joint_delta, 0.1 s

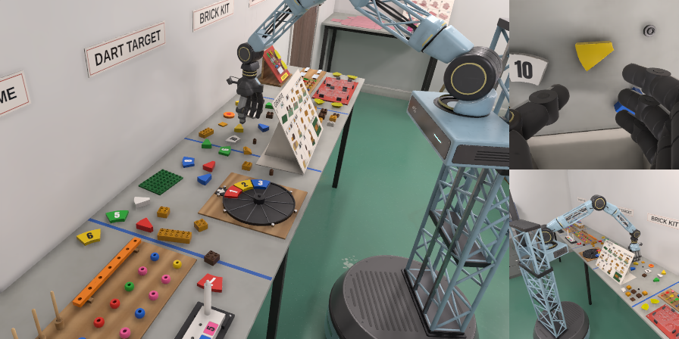R joints 35 61 -1 76 0 42 82, 711 -464 78, -1 -1 -100, -45 -89 1, 56, tips 0 -41 176, 30 39 178, 0 38 179, -30 39 178. Torso joints 633. Base. Camera 706 1174 826, -2 -85 -53, -100 -1 6

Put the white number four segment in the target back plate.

R542532505427495541479501t500500500i500500500m500500500r500501501 B500500500
